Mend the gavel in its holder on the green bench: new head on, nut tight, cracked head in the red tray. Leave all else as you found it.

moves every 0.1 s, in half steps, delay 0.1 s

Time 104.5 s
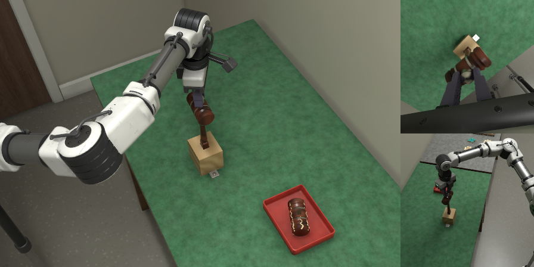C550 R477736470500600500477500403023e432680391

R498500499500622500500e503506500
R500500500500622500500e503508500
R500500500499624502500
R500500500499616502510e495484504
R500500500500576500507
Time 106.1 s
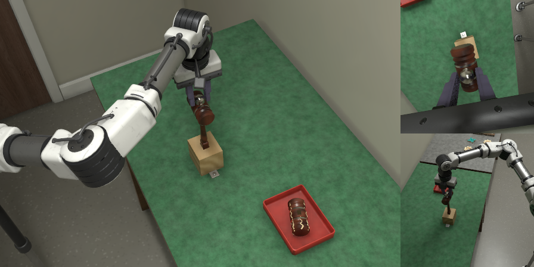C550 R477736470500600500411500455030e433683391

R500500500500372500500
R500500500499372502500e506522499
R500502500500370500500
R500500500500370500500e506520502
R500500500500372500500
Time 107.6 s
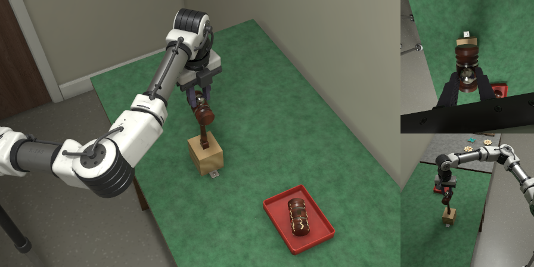C550 R477736470500600500578500563030e436692391

R500500500500372500500e498496499
R500500500500380500470e496484499
R500498500500420500500
hold
hold
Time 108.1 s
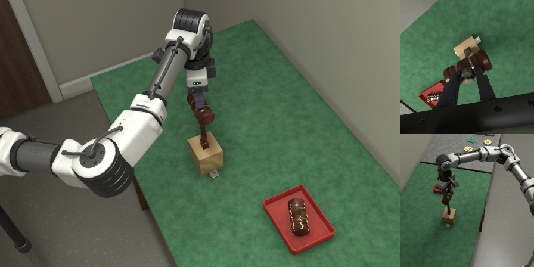C550 R477736470500600500489500599030e436692391

R500500500500500500500
hold
hold
hold
R500500500500550500500e497490498
R500500500500600500500e494480498
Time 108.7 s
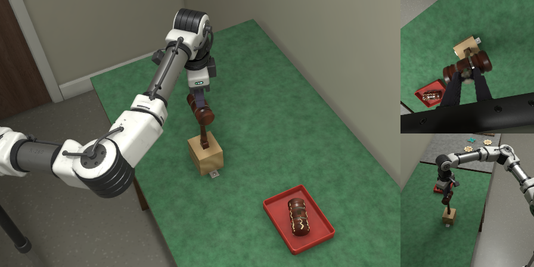C550 R477736470500600500487500599023e436693391

R500500500500626500500
R500500500500628500500e493476500
R500500500500628500500
R500500500500628500500e492470501
R500500500500628500500
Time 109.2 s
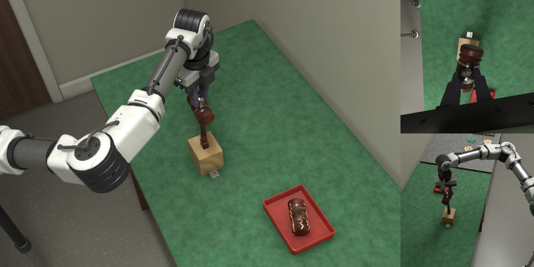C550 R477736470500600500576500566023e435687391

R500500500500630500500e490468503
R500500500498630499500
R500500500498628499500e497492500
R500500500500628500500
R500500500500628500500
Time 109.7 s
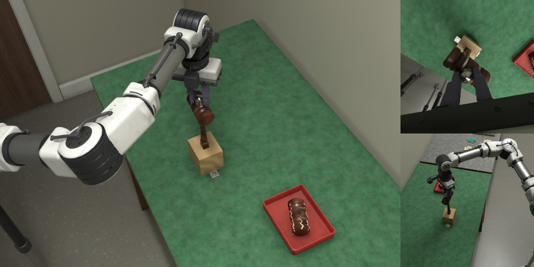C550 R477736470500600500592500461023e433682391

R500500500500630500500e500500500
R500500500500630500500
R500500500500628500500
R500500500500628500500e500500500
R500500500500628500500
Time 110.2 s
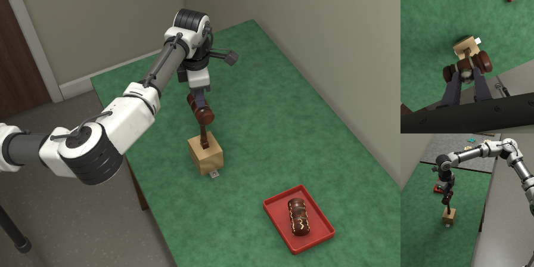C550 R477736470500600500505500400023e432681391

R500500500500630500500e503508500
R500500500500630500500
R500500500500630500500
R500500500500630500500
R500500500500622500500e500498500
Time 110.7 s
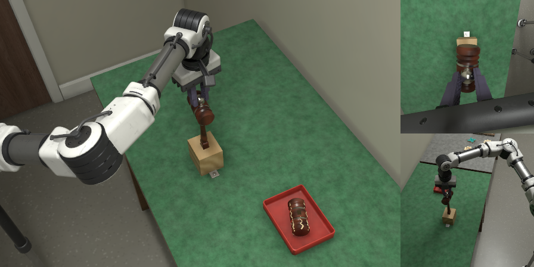C550 R477736470500600500413500451023e432681391

R500500500500582500500
hold
hold
hold
R500500500500502500511
hold
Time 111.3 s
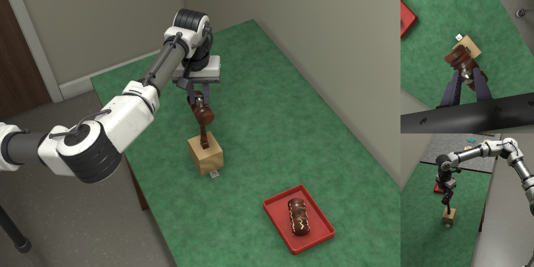C550 R477736470500600500400500507023e432680391

hold
hold
hold
hold
R500486500500500500536
R500462500
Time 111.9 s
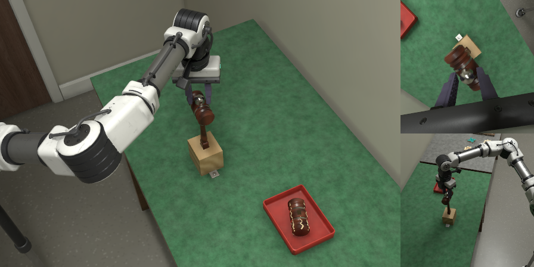C550 R477736470500600500400500507034e432680391

R492438497501488496500
R480424493501468488500
R470424490503448480500
R464434488502436474500e477506455
R464444488499432472500e479518451
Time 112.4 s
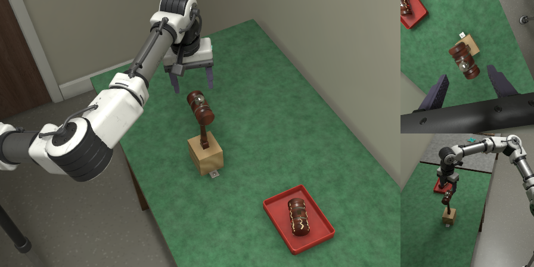C550 R474721469508600502401508488070e428675388

R465450486496432472500e479512456
R470458487494442475500e475500463
R476468492495456481500e481500473
R485482496497474488500e489502484
R494492498499488494500e495500494
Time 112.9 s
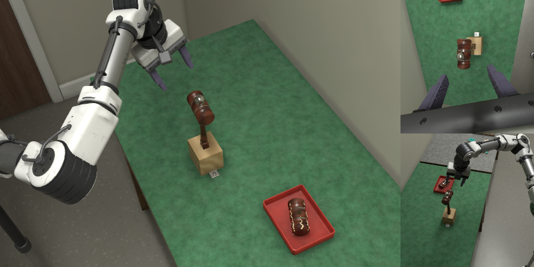C550 R466709466528596509425528440070e423677378

hold
R500500500
hold
hold
hold
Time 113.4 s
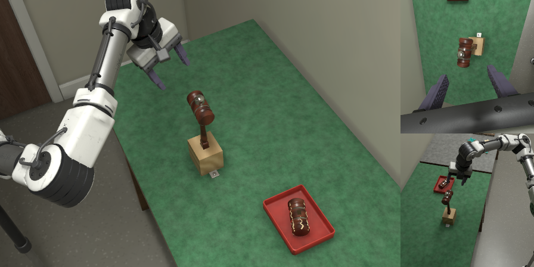C550 R465708466529595511429529436070e422677377

hold
hold
hold
hold
hold
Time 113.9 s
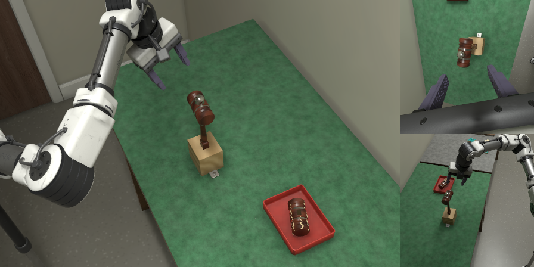C550 R465708466529595511429529436070e422677377

done
